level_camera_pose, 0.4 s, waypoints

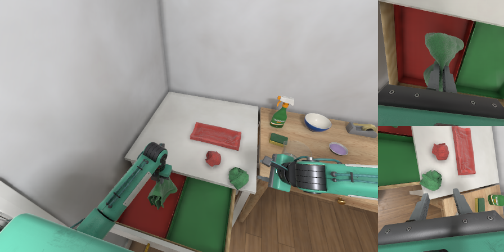R 279 588 368, -22 78 58, 24 -54 81, 50. L -135 757 417, -3 100 1, 96 3 -28, 8. Base. Head 16 44. Camera 1586, 0 70 72, 100 0 0
R570647342478578558524446581050 L466689354497600501596503472008 B500500500 E500500

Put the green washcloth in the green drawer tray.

L467698354492600502596509472006 E501500
